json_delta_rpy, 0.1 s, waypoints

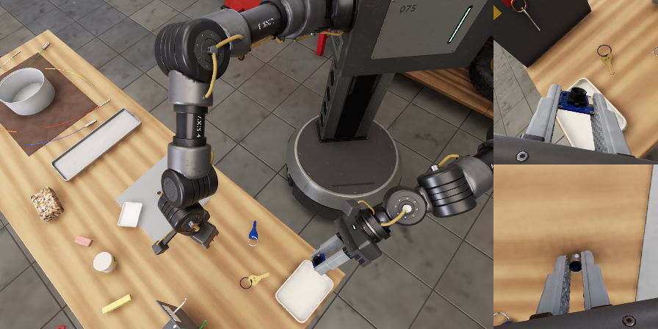R 523 -580 22, 0 0 -100, -58 -82 0, 13. L 621 -300 121, 38 -78 -50, -81 -2 -59, 31. Camera 759 -419 819, -49 -4 -87, 4 100 -6

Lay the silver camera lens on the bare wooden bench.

{"right": {"position": {"x": -0.5, "y": 0.8, "z": -0.6}, "grip": 0.35}, "left": {"position": {"x": -0.3, "y": -0.2, "z": 0.1}, "rotation": {"roll": 0.0, "pitch": 0.6, "yaw": -0.4}, "grip": 0.19}}
